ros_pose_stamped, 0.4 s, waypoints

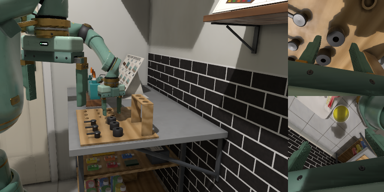R 385 -314 257, -1 0 -100, -94 34 0, 110. L 461 197 64, 1 -1 -100, 87 50 0, 58. Base. Camera 536 -784 375, 6 97 -23, 100 -6 3
right_pose: {position: {x: 0.3853, y: -0.3143, z: 0.2570}, orientation: {x: 0.573, y: -0.819, z: 0.000, w: 0.004}}
right_gripper: {position: 0.1100}
left_pose: {position: {x: 0.4606, y: 0.1975, z: 0.0643}, orientation: {x: 0.502, y: 0.865, z: -0.001, w: 0.005}}
left_gripper: {position: 0.0576}
base: {forward: 0.0000, left: 0.0000, turn_left: 0.000}

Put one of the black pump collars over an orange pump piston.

right_pose: {position: {x: 0.3853, y: -0.3143, z: 0.2569}, orientation: {x: 0.573, y: -0.819, z: 0.000, w: 0.004}}
left_pose: {position: {x: 0.4596, y: 0.1974, z: 0.0288}, orientation: {x: 0.503, y: 0.864, z: -0.001, w: 0.007}}
